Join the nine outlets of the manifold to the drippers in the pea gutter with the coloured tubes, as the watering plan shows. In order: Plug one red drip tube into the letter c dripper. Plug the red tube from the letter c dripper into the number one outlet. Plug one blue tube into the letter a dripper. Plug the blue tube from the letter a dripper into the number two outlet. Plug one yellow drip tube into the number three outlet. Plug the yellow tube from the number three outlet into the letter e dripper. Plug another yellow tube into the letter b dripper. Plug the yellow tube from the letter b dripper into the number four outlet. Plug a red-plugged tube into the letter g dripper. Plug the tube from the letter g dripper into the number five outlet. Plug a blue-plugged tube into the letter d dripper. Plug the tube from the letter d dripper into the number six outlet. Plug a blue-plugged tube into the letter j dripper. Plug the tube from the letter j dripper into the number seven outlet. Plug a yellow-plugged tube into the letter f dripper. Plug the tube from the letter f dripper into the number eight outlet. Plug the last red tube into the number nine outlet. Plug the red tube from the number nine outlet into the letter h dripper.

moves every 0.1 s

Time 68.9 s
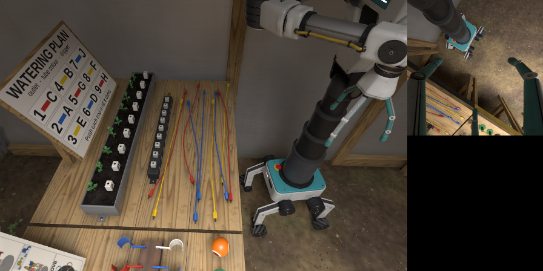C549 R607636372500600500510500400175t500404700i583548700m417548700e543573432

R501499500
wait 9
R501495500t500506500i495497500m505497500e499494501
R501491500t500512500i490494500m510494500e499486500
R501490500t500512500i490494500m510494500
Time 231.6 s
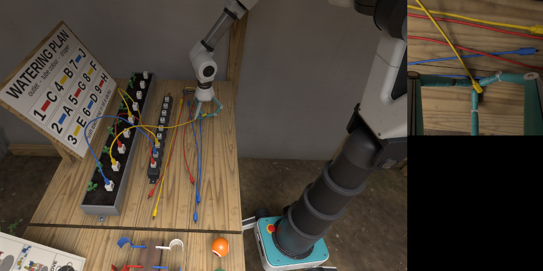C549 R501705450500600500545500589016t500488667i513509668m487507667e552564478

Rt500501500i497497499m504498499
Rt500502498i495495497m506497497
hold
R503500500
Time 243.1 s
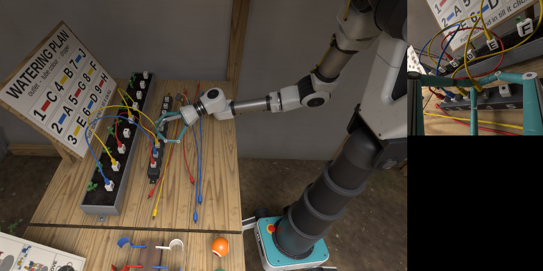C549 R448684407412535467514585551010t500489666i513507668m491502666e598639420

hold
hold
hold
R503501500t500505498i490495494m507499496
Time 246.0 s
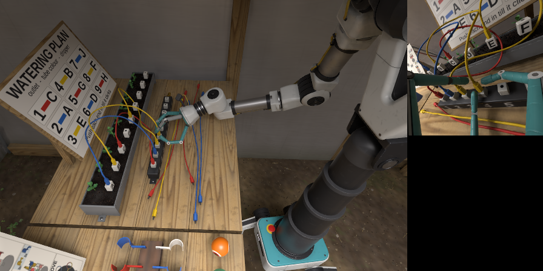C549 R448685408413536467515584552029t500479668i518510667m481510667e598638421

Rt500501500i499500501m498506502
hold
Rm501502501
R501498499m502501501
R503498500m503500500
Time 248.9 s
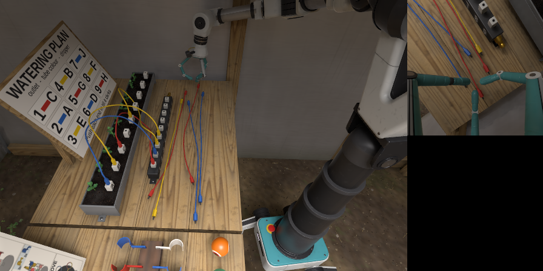C549 R490685494487598486460507591023t500482668i516509668m484509668e583587481

R513530545513497489500
R509531531512497490500
R507528521510497491500
R504518512507498494500
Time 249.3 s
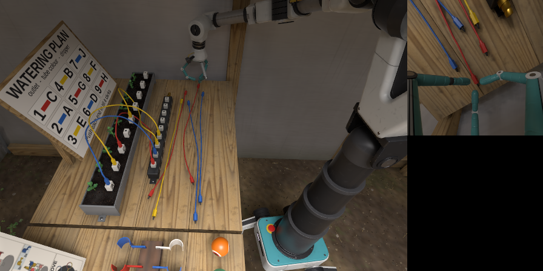C549 R494695506498600497457502590023t500482668i516509668m484509668e575590477

R503509506
R502502502
hold
hold
hold
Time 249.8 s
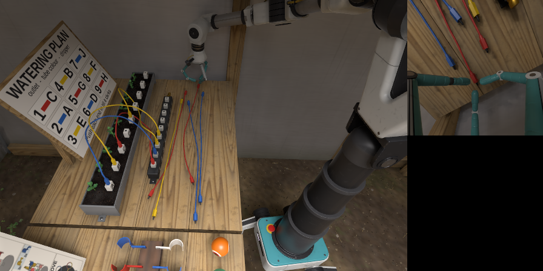C549 R494697507500600500457500590023t500482668i516509668m484509668e572591476

R503507496501501500500
R504515493501503500500
R505520492501504500500
R505520492
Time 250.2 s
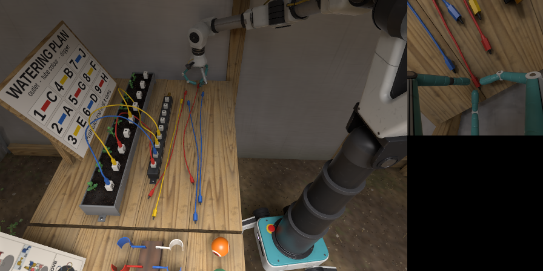C549 R495702505500600500459500591023t500482668i516509668m484509668e572593475

R504517495
R503513496500501501500
R502508498
hold
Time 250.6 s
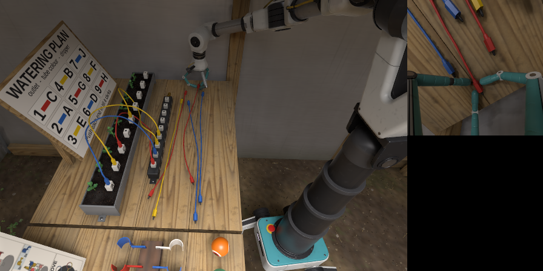C549 R495705505500600500460500592022t500483666i516509667m484509667e572595473

Rt500499501
Rt500503501i496497500m504498500
hold
Rt500503501i496498500m504498500
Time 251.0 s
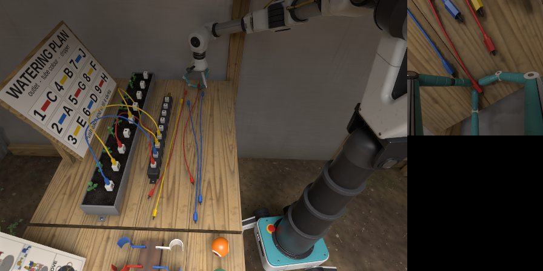C549 R495705504499600500460500592017t500486666i514507667m486508667e571595473

Rt500498501i499500500m500500501
Rt500501500i497499499m503499499
Rt500502499i495498498m504498498
R502501499
R502497499
R502491499
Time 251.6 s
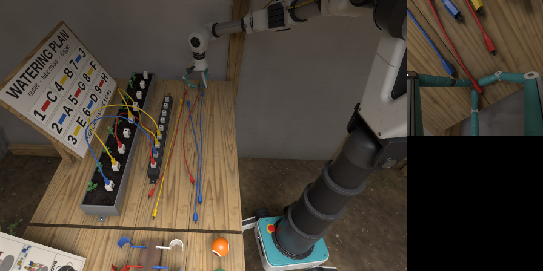C549 R495706505499600500460499592015t500487665i513507666m488506666e571595473

R502485499
R501478499
R501473499
R501474499m504500499
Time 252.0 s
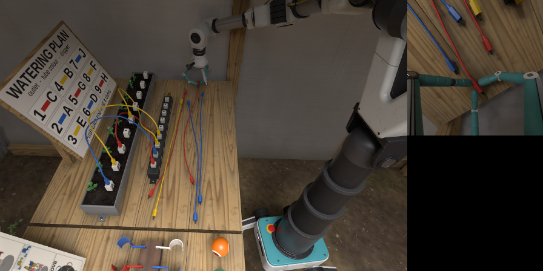C549 R495700505499600501460499592015t500487666i513507667m488506666e574592476

R502481499i495498498
hold
hold
hold
hold
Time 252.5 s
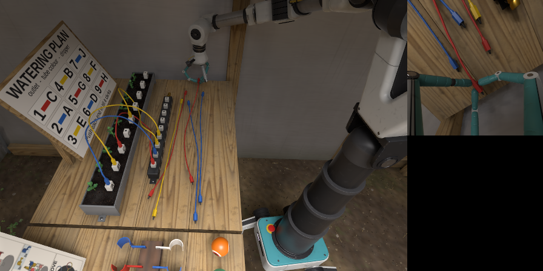C549 R495697505500600500460499592015t500487666i513507667m488507666e575590477

R495489494501502501500t500504498i493496496m506498497
R488479490502505503500t500505497i491495494m508497496e500499501
R480467484503508505500
R475460480503511508500t500504498i490495495
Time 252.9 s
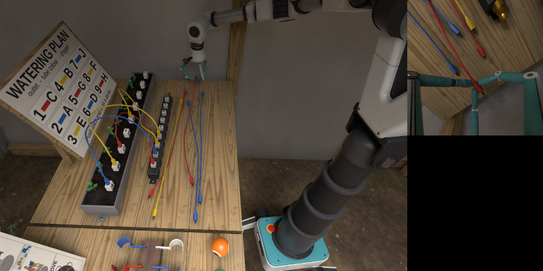C549 R491691502496600502465496594013t500488665i513506666m489505666e576588478

R471453478502514512500t500505498m508496496
R468450476500517516500
R468450475497520520500
R469453474493523523500t500505498i490494495e521488509
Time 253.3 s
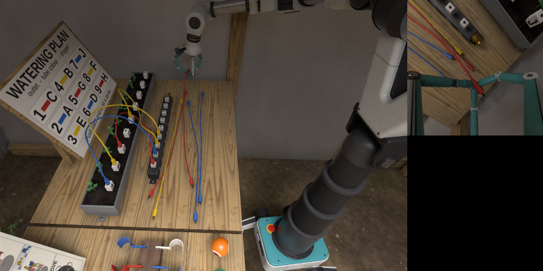C549 R479676495480598505484492598010t500489664i512507667m491503664e580582482

R470460473488526524500m506499498e524498505
R471467472484528525500e525509500
R471475472480530525500e525522494
R471480472477530525500e525533488
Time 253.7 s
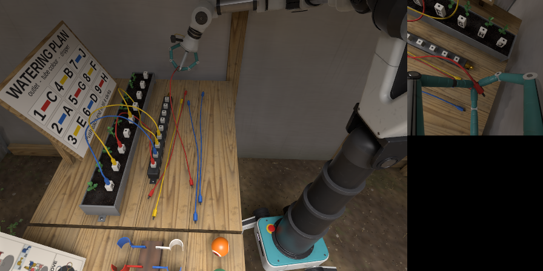C549 R468666486456590499515508599009t500490664i512508667m492503664e587582483

R472483472475531525500e525542482
R473484472474530526500
R474485472473530526500
R475486473472529526500
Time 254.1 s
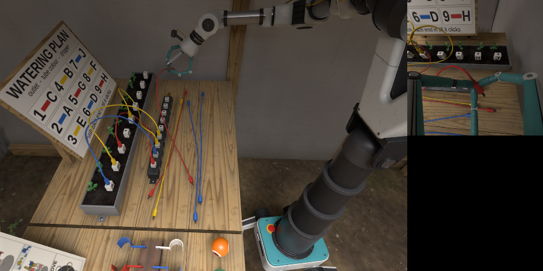C549 R457661478432573495538541583009t500490664i512508667m492503664e595595477

R474486473471529526500
R474485473470528526500
R474485472470527527500
R474486471471525527500
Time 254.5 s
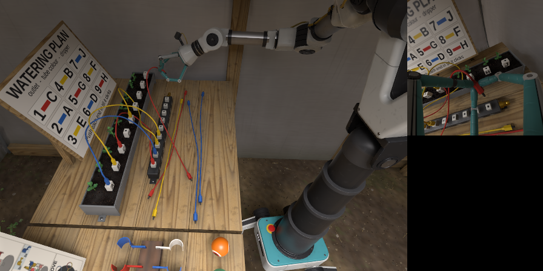C549 R447655470414550498543575551009t500490664i512508667m492503664e599612464

R471491473476522527500
R468497476482517525500e484540447
R469505482491511519500e479522468
R473511491499507512500e475517471
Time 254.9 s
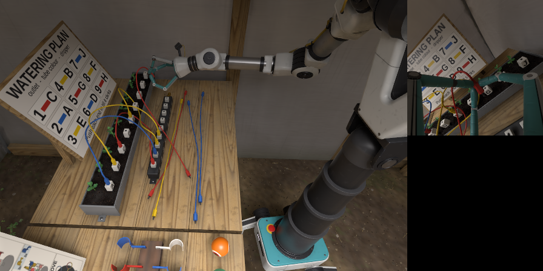C549 R437653464404528506528591529009t500490664i512508667m492503664e596627446

R477514497505504507500e473521460
R479516498507502505500e468527442
R477518496508501504500
R475522496508500504500
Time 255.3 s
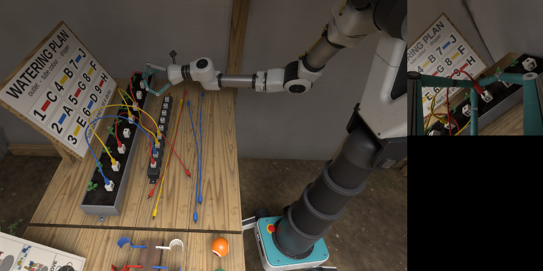C549 R430658465403523510525591533009t500490664i512508667m492503664e587634433

R476523496507500503500
R480522497505500502500
R487514497
R494507499
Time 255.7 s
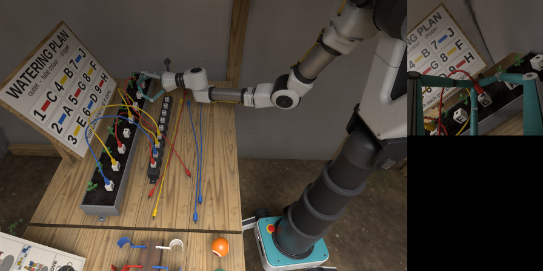C549 R423665464403519511522589539009t500490664i512508667m492503664e573637416

hold
hold
hold
R501498499
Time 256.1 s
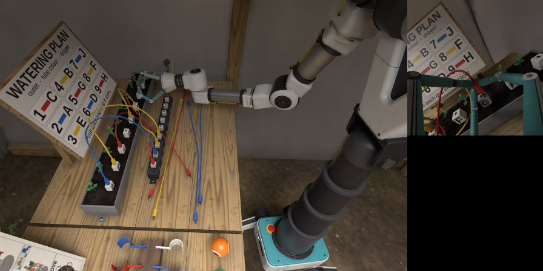C549 R422666464403519511522589539009t500490664i512508667m492503664e572637415

hold
hold
hold
hold
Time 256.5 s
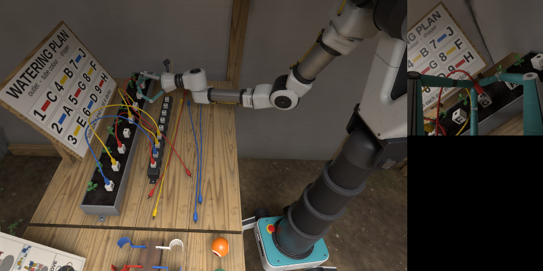C549 R422666464403520511522589539009t500490664i512508667m492503664e572637415

hold
hold
hold
hold
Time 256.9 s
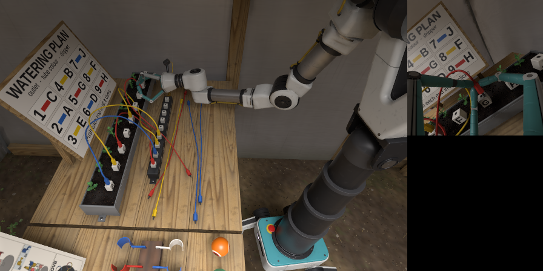C549 R422666464403520511522589539009t500490664i512508667m492503664e572637415

hold
hold
hold
hold
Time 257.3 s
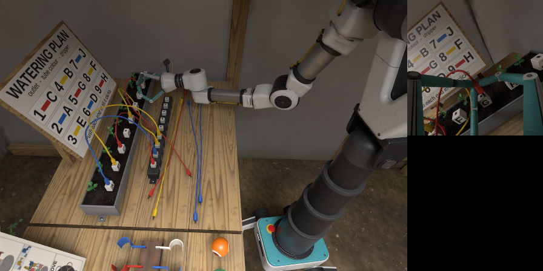C549 R422666464403520511522589539009t500490664i512508667m492503664e572637415

R496500495500500508500
R491501491499500515500t500503500i491494496m505500499
R490503489498501515500t500502500i492494496m504500499
R492503490499501510500m503500500
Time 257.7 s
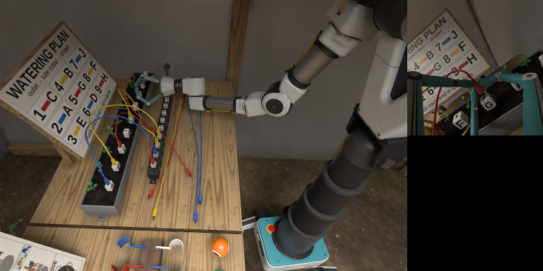C549 R420666462401508511511592538009t500490665i512508668m492503665e564636405

R496503495i493494496
R498503498t500502500i493495496
R498503499
R498503499
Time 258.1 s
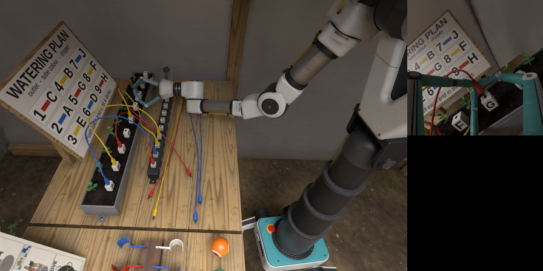C549 R418667462401505511509592538010t500489666i512508669m492503665e560635403

R500503499
R502503499500500499500
R504503500500500493500
R506502500500500487500m502502500
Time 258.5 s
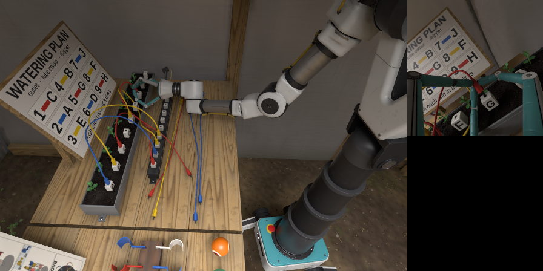C549 R418668462401509511512592538010t500489667i512507669m492502665e559635403

R507501501500500482500
R508499501500500481500i493497496
R508501499500500485500m503501499e534491574
Re522490554
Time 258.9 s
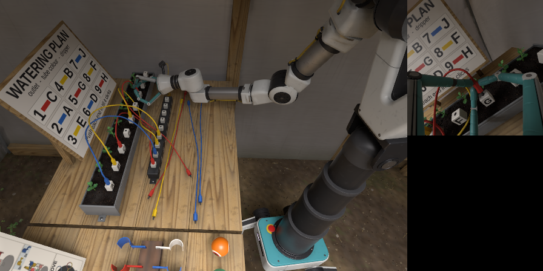C549 R420669462404527512529588538010t500489666i512507669m491502667e571635420

R506502497
hold
hold
hold
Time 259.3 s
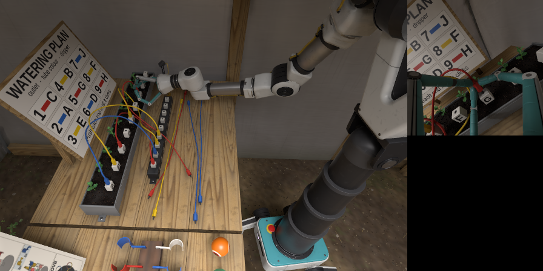C549 R420670462405529511531587538010t500489666i513506669m491502667e574633428

hold
R505501498
R506501498i493498497m504501497
R507501498
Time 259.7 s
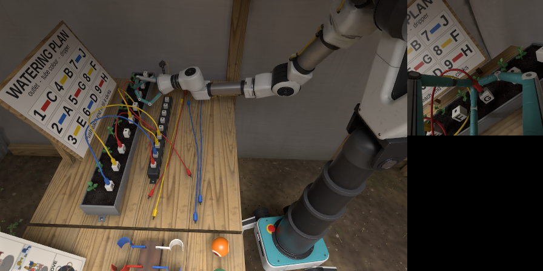C549 R421670462405529511531587538010t500489666i513506669m491502667e574633428

hold
R506500499
hold
hold
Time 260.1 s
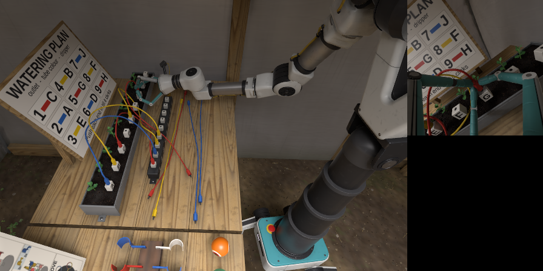C549 R422670461405529511531587538010t500489666i513507669m491502666e575633429

Ri492498496
hold
hold
R501501498t500505498i489496494m507499496
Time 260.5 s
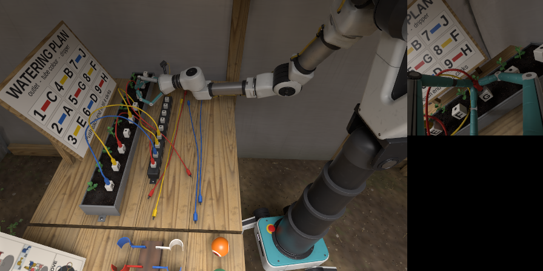C549 R422670462405529511531587538010t500489666i512507669m491502666e576633429

R500502497t500508495i484494490m512496492
R500504497t500509495i484493490
R501506497
R501508498i484493491m511499495
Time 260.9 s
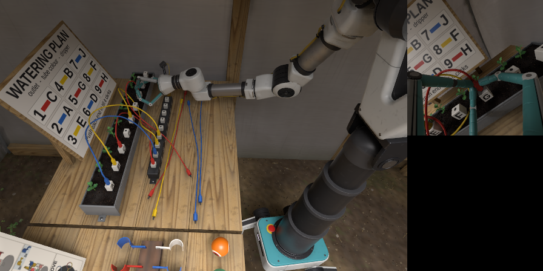C549 R421670461405528511531587538008t500490665i512507668m493499664e575634427

R502510497m510501496
R503511498
R503512498
R502509498
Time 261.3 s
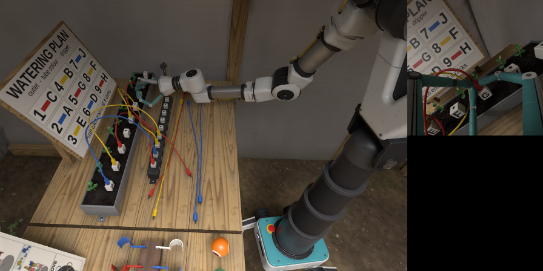C549 R421672461405528511530587538008t500490665i513506668m494498664e573634424

R501508497
R500508498
R499507498
R500507499m509503497
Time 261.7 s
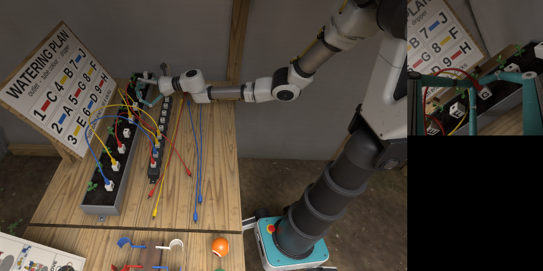C549 R421672461405528511531587538008t500490665i514506668m494498663e573635424

R501507500
hold
R501505499i483493491m508501497
R501505498
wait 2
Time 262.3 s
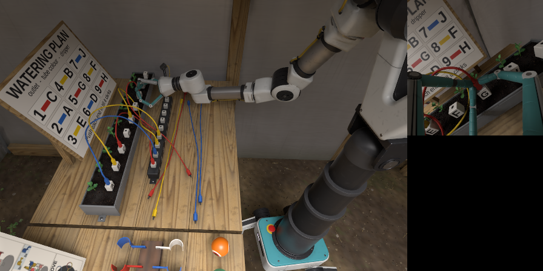C549 R421673461405529511531587538008t500490665i514504668m494498663e573635423

R501500499
R501497499m507500497
R501495499t500504498i487497494m503503499
R501495499t500496501i496502498m495508502
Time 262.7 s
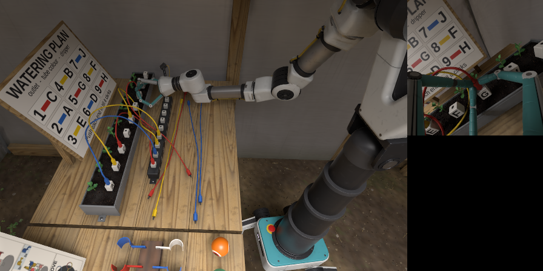C549 R421672461405529511531587538008t500490665i514505668m494499664e574634425

R501494499t500491503i502505500m489511504
R501493499t500490503i503505500m489511504
Rt500492502i504504500m491508503
Rt500498500i502502500m494506502
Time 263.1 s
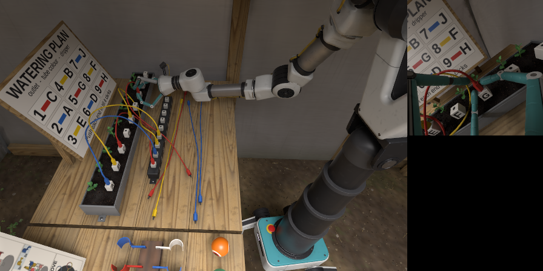C549 R421671461405529511531587538027t500480668i517510668m483509667e575634427

Ri501500500m496505501
Ri500499500m499502500
Rm502498500
Ri499500500m503497499
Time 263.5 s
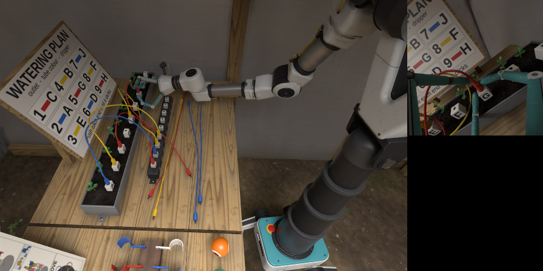C549 R421671461405529511531587538029t500480668i518510668m481512668e575634427

hold
hold
R501496499
R501496500
hold
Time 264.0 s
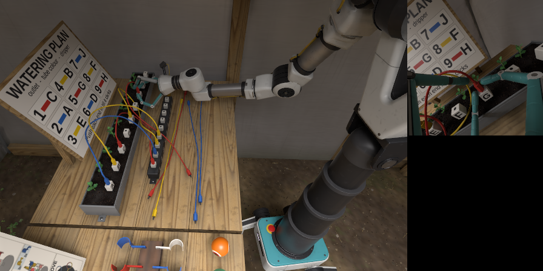C549 R421671461405529511531587538028t500480668i517510667m482510667e575634427

hold
hold
R504497499
R507496498
R512493498m501499500
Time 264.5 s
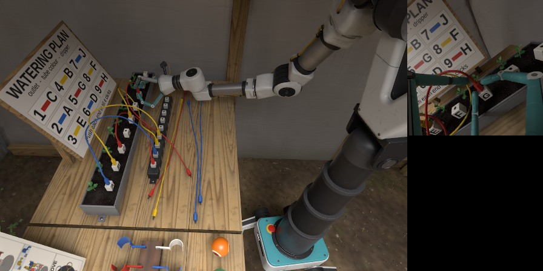C549 R422670461405529511531587538028t500480668i517510667m482510667e576634428

R516490498m501500500
R516486499
R514482497e518484540
R511477496e515485534
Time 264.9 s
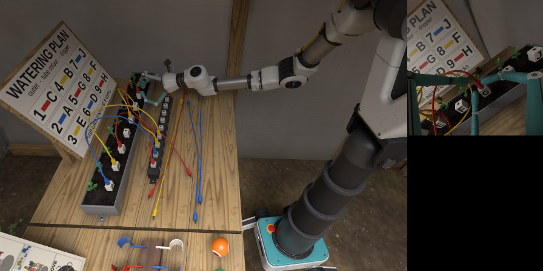C549 R426667461405529511531587538027t500480668i517510667m483510667e582631437

R509468495
R508458496
R509445496t500503498i497498498m503498498
R511435497t500502500i498499500m501499500
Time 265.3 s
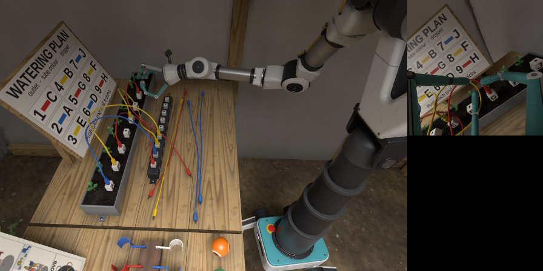C549 R428654460405528511530588537024t500482666i516509667m484509666e585633434

R517434493499499497500t500503498i496498498m503498498
R525442485498499493500t500499501i501500501m499500501
R538462473495498488500t500500501i501500501m500500501
R549482460493497484500
